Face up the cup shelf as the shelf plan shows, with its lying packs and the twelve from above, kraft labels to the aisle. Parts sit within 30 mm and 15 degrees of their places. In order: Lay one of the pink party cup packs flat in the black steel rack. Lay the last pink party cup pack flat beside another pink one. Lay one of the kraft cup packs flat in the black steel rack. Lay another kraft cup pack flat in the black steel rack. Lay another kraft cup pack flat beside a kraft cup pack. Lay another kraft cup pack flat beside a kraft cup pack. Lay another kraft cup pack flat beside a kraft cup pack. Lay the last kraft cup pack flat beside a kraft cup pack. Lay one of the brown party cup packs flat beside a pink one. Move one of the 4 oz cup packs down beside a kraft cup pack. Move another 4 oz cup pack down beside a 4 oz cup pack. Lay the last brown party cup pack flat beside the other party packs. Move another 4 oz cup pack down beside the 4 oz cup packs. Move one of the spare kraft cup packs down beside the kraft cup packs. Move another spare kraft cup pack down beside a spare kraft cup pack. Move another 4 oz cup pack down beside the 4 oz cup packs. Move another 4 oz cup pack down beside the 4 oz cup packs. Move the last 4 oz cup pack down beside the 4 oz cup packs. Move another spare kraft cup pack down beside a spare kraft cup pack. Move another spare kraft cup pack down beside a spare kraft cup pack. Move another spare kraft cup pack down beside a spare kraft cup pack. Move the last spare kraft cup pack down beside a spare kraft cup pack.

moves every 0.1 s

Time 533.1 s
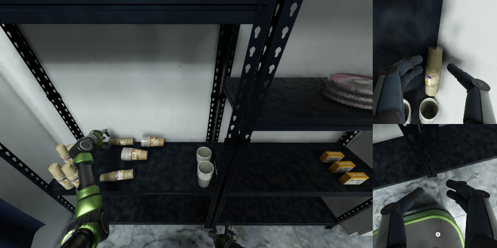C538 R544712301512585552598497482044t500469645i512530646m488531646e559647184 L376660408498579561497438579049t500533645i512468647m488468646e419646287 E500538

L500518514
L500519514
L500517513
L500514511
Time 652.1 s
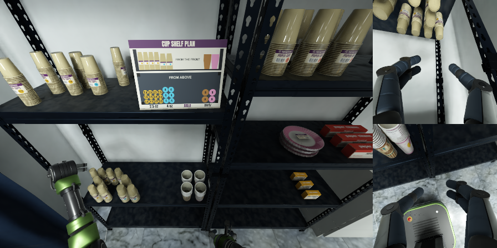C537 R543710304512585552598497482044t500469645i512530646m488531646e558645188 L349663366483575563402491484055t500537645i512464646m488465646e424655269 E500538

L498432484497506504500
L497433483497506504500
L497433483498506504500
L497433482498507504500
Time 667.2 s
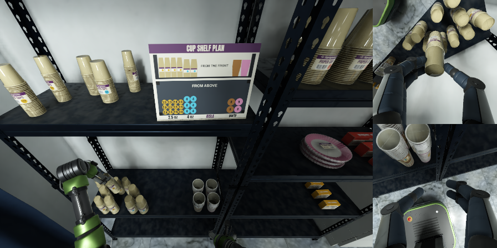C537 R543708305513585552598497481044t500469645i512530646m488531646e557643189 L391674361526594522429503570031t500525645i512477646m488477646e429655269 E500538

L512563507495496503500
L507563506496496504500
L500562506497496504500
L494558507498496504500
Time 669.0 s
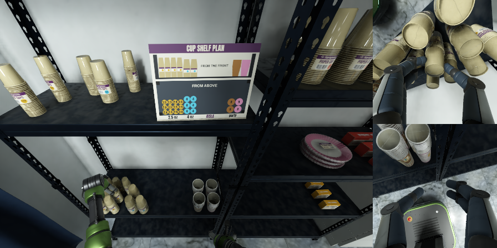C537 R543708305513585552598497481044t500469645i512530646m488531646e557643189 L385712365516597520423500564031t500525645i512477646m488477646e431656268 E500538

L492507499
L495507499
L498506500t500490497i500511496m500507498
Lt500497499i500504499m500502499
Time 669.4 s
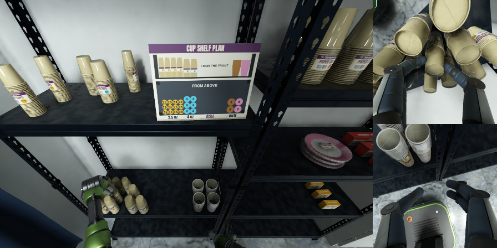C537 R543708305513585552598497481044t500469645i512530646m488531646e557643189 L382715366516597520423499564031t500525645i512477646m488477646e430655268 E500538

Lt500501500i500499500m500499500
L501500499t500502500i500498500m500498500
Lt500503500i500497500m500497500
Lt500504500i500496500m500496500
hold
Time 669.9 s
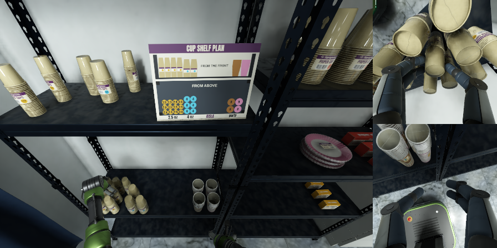C537 R543708305513585552598497481044t500469645i512530646m488531646e557643189 L382715366516597520423499564040t500530645i512473646m488473646e430655268 E500538

L500499499i500498500m500496500
Li500499500
Li500499500
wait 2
R492488505500497502500t500491500i500509500m500508500 L499490498
R484476510500495503500t500489500i500511500m500510500 L498481496
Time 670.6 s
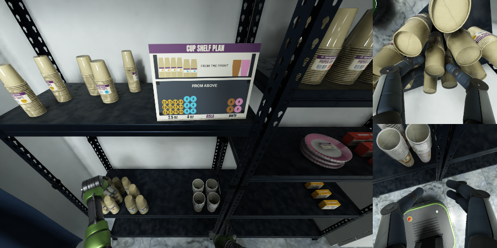C537 R542707306512585552598497482046t500468645i512531646m488531646e558643189 L382715366516597520423499564043t500531645i512471646m488470647e430655268 E500538

R475462517500492505500 L497472493
R470454520500490506500 L501468490499499499500
R467449523500489507500 L516470484497495498500
R466447523500489507500 L534476477494491497500
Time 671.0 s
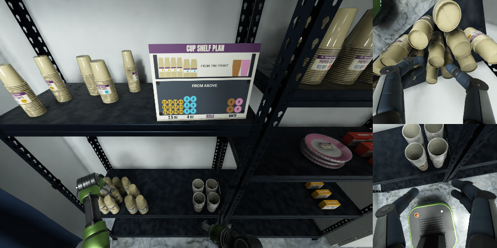C537 R533693313501585553600504492065t500458645i512540646m488540646e561647196 L383705363516597520422500563043t500531645i512471646m488470647e431656266 E500538

R465446523500489507500 L550486472492487496500
R466445522500489507500 L557495469491486496500
R466445522499489507500 L560502468491485496500
R466444522499489506500 L560506467492485496500
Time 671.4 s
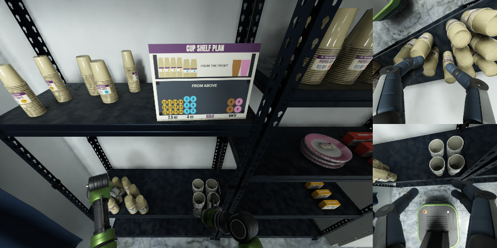C537 R521675321488585552599511504065t500458645i512541646m488540646e561654211 L400702353518597513414509549043t500531645i512471646m488470647e438658258 E500538

R466444522499490505500 L558507466493485496500
R468445522499490504500 L556508465493486496500
R470448519499491503500 L551508465494487496500
R473452516499492503500 L546509466495489497500
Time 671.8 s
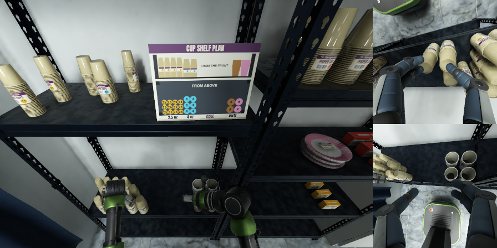C537 R509657328478585549597516516065t500458645i512541646m488540646e557659234 L419705341520598509407516533043t500531645i512471646m488470647e444660247 E500538

R476457513499494502500 L540508467496490497500
R478461510499495501500 L535507468497491497500
R477463508499496500500 L531507468498492497500
R475462506500496500500 L529507467498492497500
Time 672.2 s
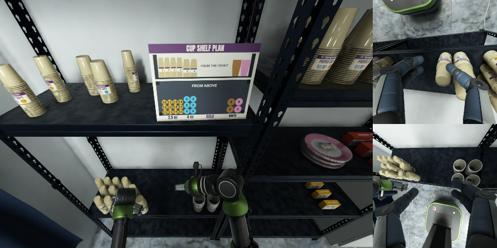C537 R501643332474585546596518522065t500458645i512541646m488540646e552659252 L432708330522597508404520522043t500531645i512471646m488470647e445659236 E500538

R468458502501496501500 L528507466498492497500
R462454497502495501500 L526508464498491497500
R456453492503496501500 L525508461498491496500
R453452487504496502500 L524509457498490495500
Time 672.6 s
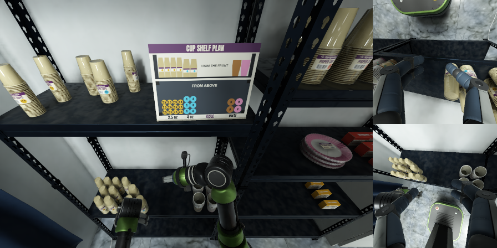C537 R489628332471584546595518527065t500458645i512541646m488540646e543656267 L441711318524597508403523512043t500531645i512471646m488470647e444658225 E500538

R452452485504497503500 L522509452498489494500
R454451484505498503500 L520510450498488493500
R456449486505499503500 L516509453498489493500
R457447488505499504500 L512507461498491494500
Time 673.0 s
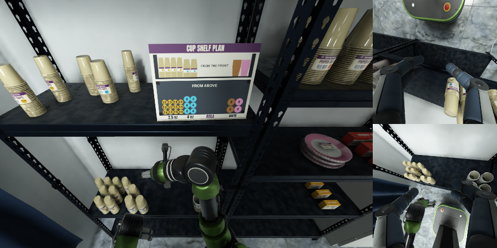C537 R473612328468581550593519530065t500458645i512541646m488540646e529649278 L448714302530595509405530498043t500531645i512471646m488470647e442654211 E500538

R458446490505499505500 L508504475499494496500
R459445492505499505500 L504502487
R461444493506500504500
R462443494505500504500
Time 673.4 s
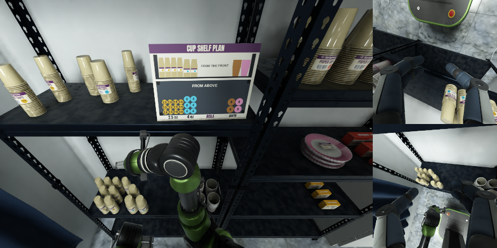C537 R459594326464576554592521532065t500458645i512541646m488540646e512638285 L450715296532594510406533493043t500531645i512471646m488470647e442652206 E500538

R463442496505500504500
R464442498505500504500
R466441502505500503500
R468441507505500502500
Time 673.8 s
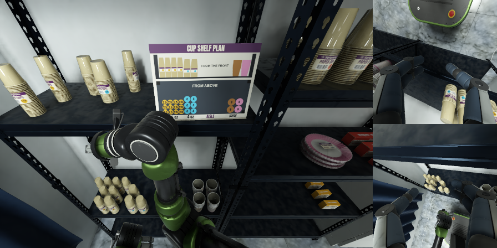C537 R447577326461572558592523533065t500458645i512541646m488540646e497623289 L450715296532594510406533493043t500531645i512471646m488470647e442652206 E500538

R471441516505500500500
R474443525505501498500
R478446534504501496500
R481450541504501495500
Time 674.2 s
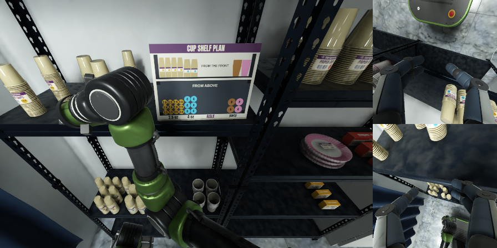C537 R436555334463569562592519533065t500458645i512541646m488540646e487604295 L450715296532594510406533493043t500531645i512471646m488470647e442652206 E500538

R484453547503500495500
R486455550503500494500
R488456552503500494500
R489458552503500493500
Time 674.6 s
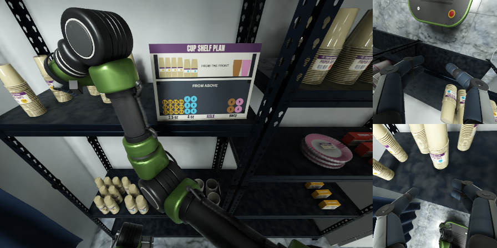C537 R431540350469570564594511533065t500458645i512541646m488540646e485584303 L450715296532594510406533493043t500531645i512471646m488470647e442652206 E500538

R490460551503500493500
R491462549503499494500
R494467543503499495500
R496473535502499496500
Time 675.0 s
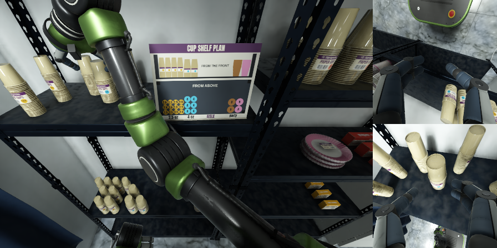C537 R427527367474571565594503534065t500458645i512541646m488540646e488564308 L450715296533594510406533493043t500531645i512471646m488470647e442652206 E500538

R498483522502500498500
R500491511
R501496503501500500500
R501498500
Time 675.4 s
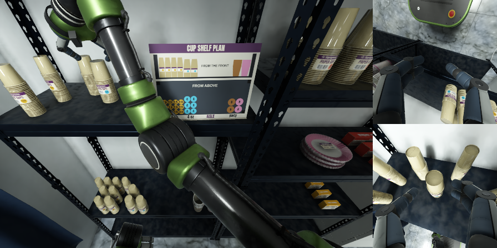C537 R426523373476571566594500534065t500458645i512541646m488540646e489556309 L450715296532594510406533493043t500531645i512471646m488470647e442652205 E500538

hold
hold
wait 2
R502499497
L501500499
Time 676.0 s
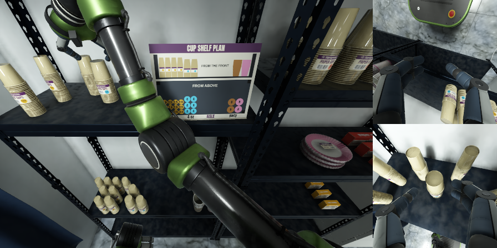C537 R427523373476571566594500534065t500458645i512541646m488540646e490556309 L450715296533594510406533493043t500531645i512471646m488470647e442652206 E500538

hold
R502499498
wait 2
R500505504
R498511510
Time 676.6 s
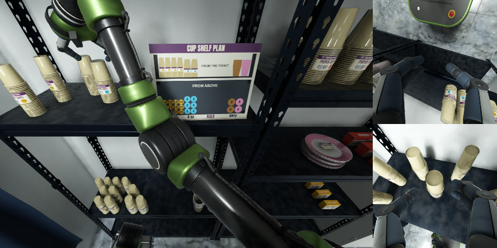C537 R426524374476571566594500534065t500458645i512541646m488540646e490556309 L450715296533594510406533493043t500531645i512471646m488470647e442652206 E500538

R496517515
R495517516
R496515514
R497513512t500504500i500496500m500496500
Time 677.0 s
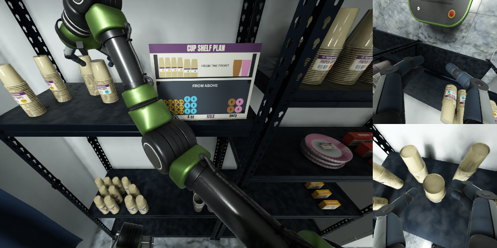C537 R424529379476571566594500534065t500458645i512541646m488540646e491558310 L450715296533594510406533493043t500531645i512471646m488470647e442652205 E500538

R498511509t500505500i500495500m500495500
R499508507t500505500i500495500
R499505504t500504500m500497500
Rt500502500
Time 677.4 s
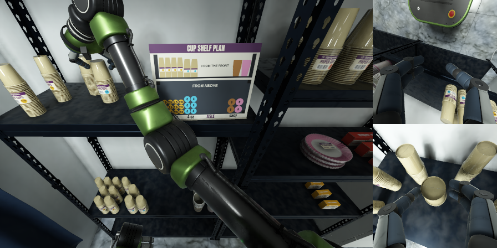C537 R424532382476571566594500534055t500463645i512536646m488536646e491559311 L450715296533594510406533493043t500531645i512471646m488470647e442652205 E500538

R501500499t500505500i500496500m500496500
Rt500504500m500496500
Rt500505500i500495500m500495500
Rt500505500i500495500m500495500
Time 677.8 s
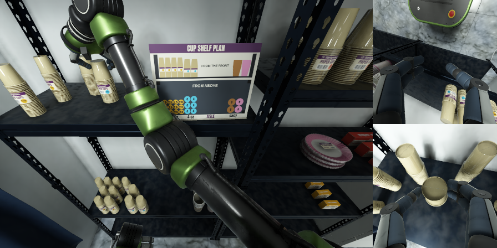C537 R423532382476571566594500534047t500468645i512532647m488532647e491560311 L450715296533594510406533493043t500531645i512471646m488470647e442652205 E500538

Rt500501500i500495500m500495500
Rt500499500i500495500m500501500
Rt500501500i500499500m500499500
Rt500508498i500497499m500496499
Rt500514497i500493498m500490498
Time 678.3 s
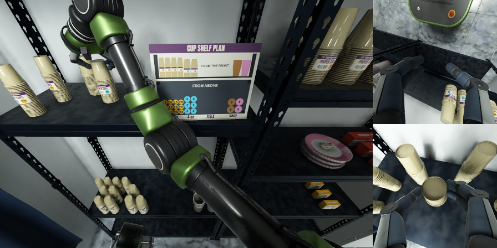C537 R423532382476571566594500534045t500468645i512529647m488531647e491560311 L450715296533594510406533493043t500531645i512471646m488470647e442652205 E500538

Rt500517495i500489497m500487497
Rt500515496
Ri500488497m500486497
hold
hold
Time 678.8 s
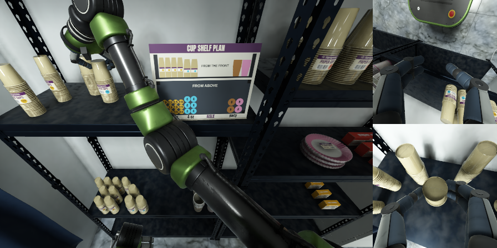C537 R423532382476571566594500534041t500471644i512529646m488531647e491560311 L450715296533594510406533493043t500531645i512471646m488470647e442652205 E500538

R501489496
R501480491
R500473476499499501500
R500474459497498502500
